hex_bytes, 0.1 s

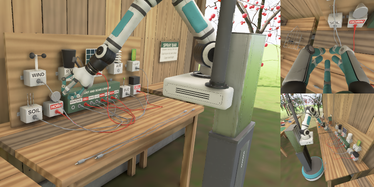R -312 291 1075, -68 73 8, 74 67 10, 28, tips 0 -22 146, 22 -7 147, 13 18 147, -13 18 147, -21 -6 146. Base. Camera 514, 1 25 97, 100 -6 0

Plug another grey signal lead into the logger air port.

7139007CD75B72B6FDD088008008008008008008008008008008008007F17EC804800800800
